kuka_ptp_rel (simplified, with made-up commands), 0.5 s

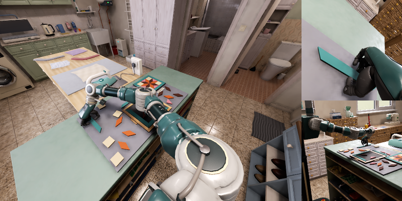R joints 70 27 -72 54 106 -74 -74, 637 -92 20, -1 -1 -100, -3 100 -1, 20, tips 17 23 106, 17 71 107, 7 44 75, -10 40 66, -22 39 60. Torso joints 728. Base. Head -48 44. Camera 110 -65 574, 48 -54 -70, -75 -66 0

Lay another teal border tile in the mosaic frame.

PTP_REL {A1 -0.65, A2 -0.37, A3 0.07, A4 -0.74, A5 -0.19, A6 0.39, A7 -0.73}
GRIP(11.8)
SET_thumb({thumb_x 0.5, thumb_y 4.7, thumb_z 0.0})
SET_index({index_x 1.1, index_y -4.6, index_z 0.7})
